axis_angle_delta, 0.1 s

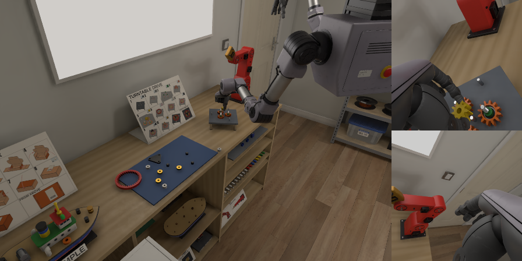R 622 38 644, 0 0 -100, 100 0 0, 96, tips 15 -12 123, 26 105 124, 5 106 125, -16 106 122, -40 102 103. L 560 339 120, 0 0 -100, -100 5 0, 10, tips 15 -29 124, 22 -63 125, 5 -45 63, -12 -43 56, -28 -40 51. Base. Camera -838 778 891, 82 -15 -54, -18 -98 0

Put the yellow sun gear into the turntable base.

right position: 0.0 0.0 0.0
left position: 0.1 0.0 -0.2; rotation: 0.00 0.02 -1.00 0.5; gripper: 0.0; thumb: 0.3 -1.4 -0.4; index: -0.1 1.4 -0.5; ring: 0.0 0.0 0.0; little: 0.0 0.0 0.0
base: 0.0 0.0 0.0
